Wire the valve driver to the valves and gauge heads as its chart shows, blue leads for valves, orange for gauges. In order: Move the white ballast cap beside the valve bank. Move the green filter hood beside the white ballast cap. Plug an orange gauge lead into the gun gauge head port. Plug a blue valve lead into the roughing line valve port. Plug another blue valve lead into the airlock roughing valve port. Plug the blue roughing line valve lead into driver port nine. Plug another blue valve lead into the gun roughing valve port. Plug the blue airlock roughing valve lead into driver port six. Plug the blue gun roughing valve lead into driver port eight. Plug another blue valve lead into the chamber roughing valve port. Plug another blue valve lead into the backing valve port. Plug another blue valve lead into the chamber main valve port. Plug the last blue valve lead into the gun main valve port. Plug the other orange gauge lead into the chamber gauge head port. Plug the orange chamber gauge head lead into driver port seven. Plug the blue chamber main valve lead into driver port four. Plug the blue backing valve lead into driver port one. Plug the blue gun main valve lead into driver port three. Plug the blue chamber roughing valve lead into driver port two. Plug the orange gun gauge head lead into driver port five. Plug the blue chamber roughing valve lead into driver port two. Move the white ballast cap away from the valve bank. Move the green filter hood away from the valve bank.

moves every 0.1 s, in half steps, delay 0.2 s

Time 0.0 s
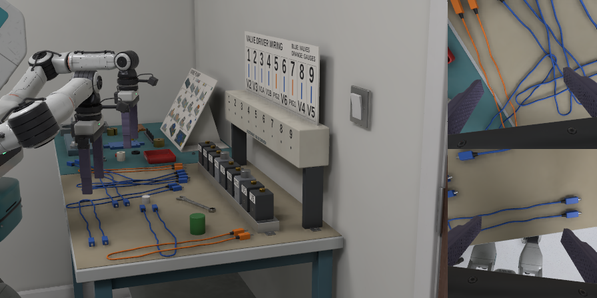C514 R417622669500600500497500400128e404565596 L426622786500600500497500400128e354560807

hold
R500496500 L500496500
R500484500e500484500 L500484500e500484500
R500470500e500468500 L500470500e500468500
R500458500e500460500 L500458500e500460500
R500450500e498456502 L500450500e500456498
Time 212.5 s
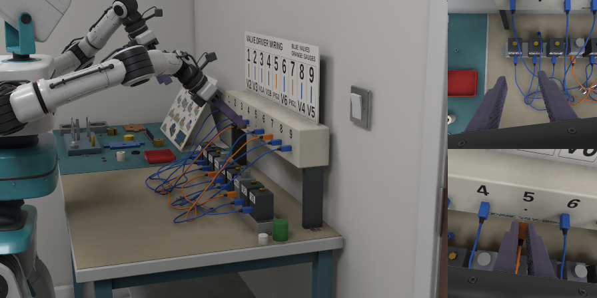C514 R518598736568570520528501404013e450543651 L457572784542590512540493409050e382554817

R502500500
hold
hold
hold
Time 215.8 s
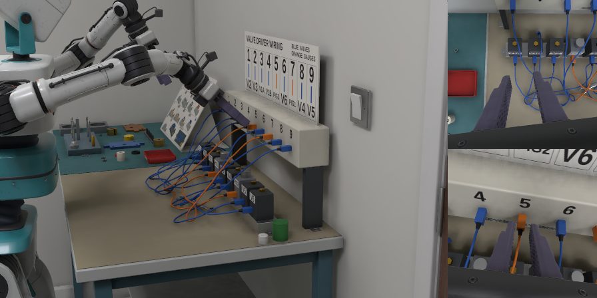C514 R515595732570568521529499404023e451540645 L458574784542590511539493408019e382555817

R481506401495492512500e507484395 L541570477501508510500
R489510398495490514500e503496394 L546578475501510510500
R489510396495490512500e495500394 L546578475501510510500
R489508396495490512500e489504398 L542578475501508508500
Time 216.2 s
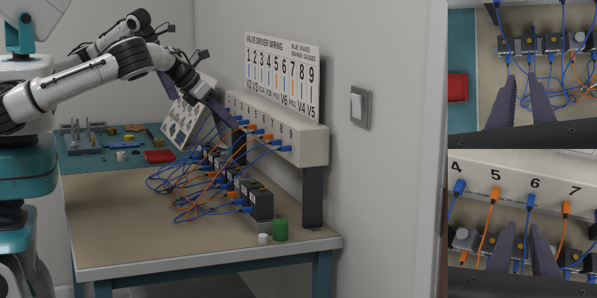C514 R509595708562575524536500407023e452536622 L468591778535593509533497406020e389559814

R489508396495490512519e484508403 L541580479502508506500
R489510396493490513500e478512405 L537582488502506506500
R491510396493490513500e472514410 L534582494500504504500
R491508396495490512500e466514414 L526576500
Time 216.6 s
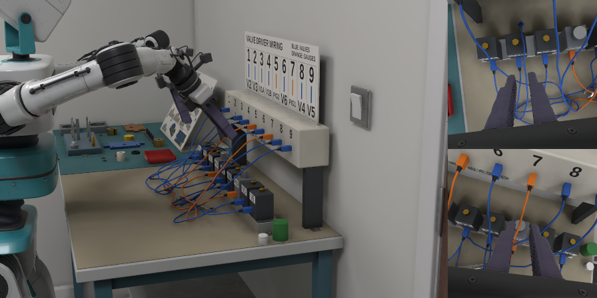C514 R507597685554580525543500410042e447537599 L476609774529595509528500404020e397564810

R489508396493490513500e463516420 L518564505
R489508396493490513500e461518428 L512544503
R491508398493490513500e457520431 L506526502
R491514398493492511500e458522439 L502510500
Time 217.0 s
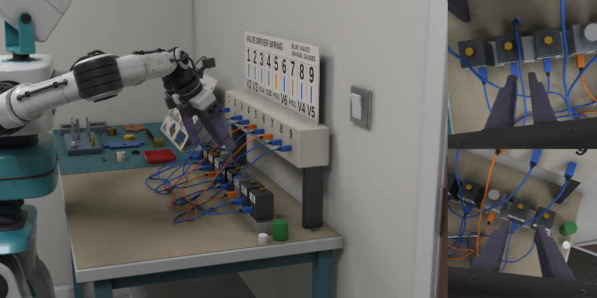C514 R504598665545585526550500413042e439541581 L480621774529595508528500404020e398570809

R498520402493492511500e463524450
R517542423493492511500e484526475
R537568449495494508500e506526498
R548582473494496504500e521522515 L502502502
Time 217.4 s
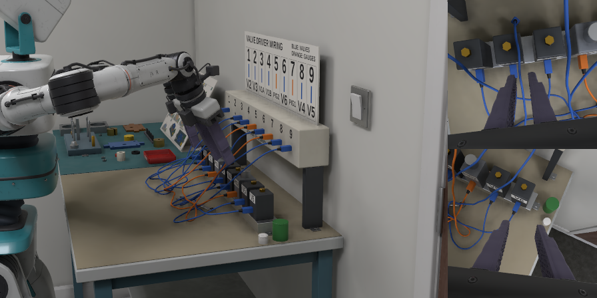C514 R504603644537590525556500417042e431547570 L480623774530595509528500404020e398570809

R553586488496498502500e530522526
R554586494496498502500
R554584494496498502500
R550574495498500502500
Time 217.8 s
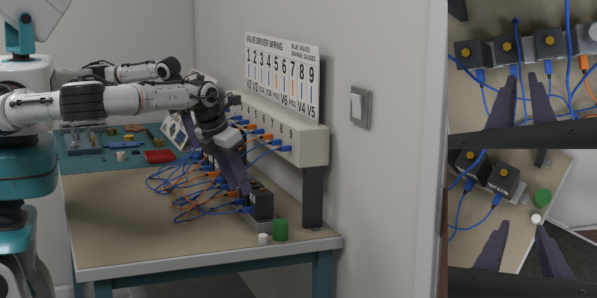C514 R517625640532592523558500419042e437552575 L480623774530595509528500404020e398571809

R540562495498500502500
R528542498
R518524501
R508510501
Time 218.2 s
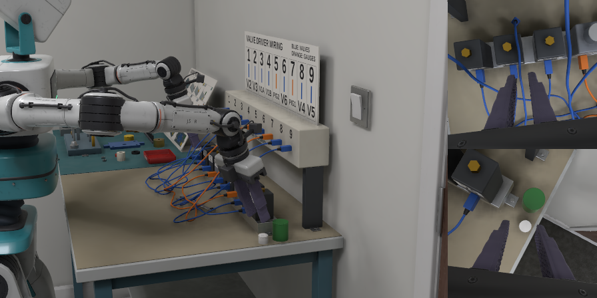C514 R524636639530593522559501419042e443559582 L481623774530595509528500404020e398570809

hold
hold
L504520504
L508540505
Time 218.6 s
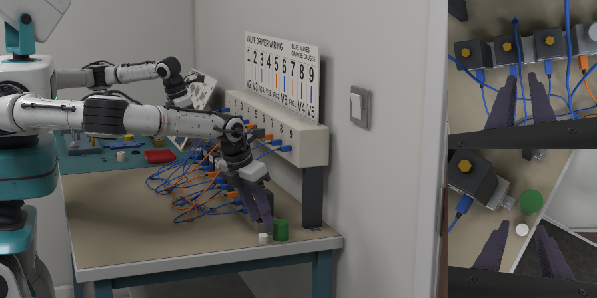C514 R525638639530593522559500419042e444559583 L481623774530595508528500404020e398570809

L506542506
L504532502500502500500
L500518500
L500508500
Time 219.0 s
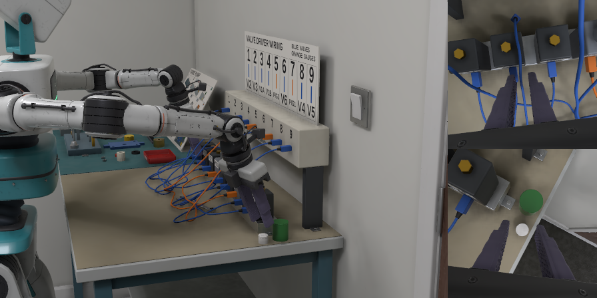C514 R525638639531593522559500419042e444559583 L482631775530595508527500404020e398574809

hold
hold
L498500500500500500480
hold
L500500500
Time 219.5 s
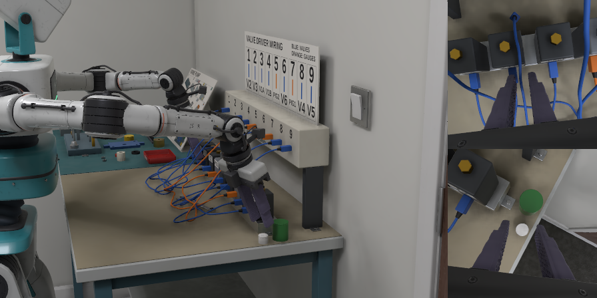C514 R525638639531593522559500419042e444559583 L482632775530595508527500404020e398574809

hold
hold
hold
hold
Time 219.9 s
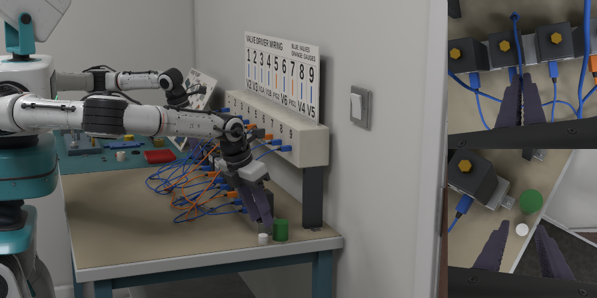C514 R525638639531593522559500419042e444559583 L482632775530595508527500404003e398574809

hold
hold
L498478500
L496454500
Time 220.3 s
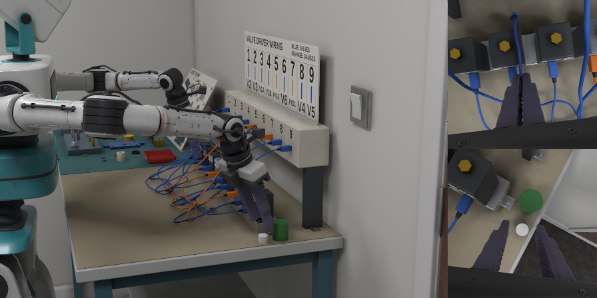C514 R525638639531593522559500419042e444559583 L482632775530595508527500404003e398574809

L496440498
L496436498e502470502
L494438498
L494436500
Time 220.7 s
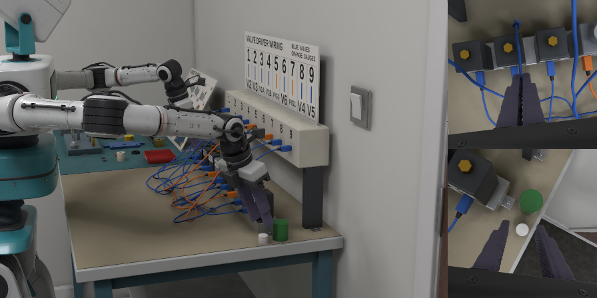C514 R525638639531593522559500419042e444559583 L481622775530595508527500404003e398569809

L494436500
L492436499
L484440497500498502500
L474444496
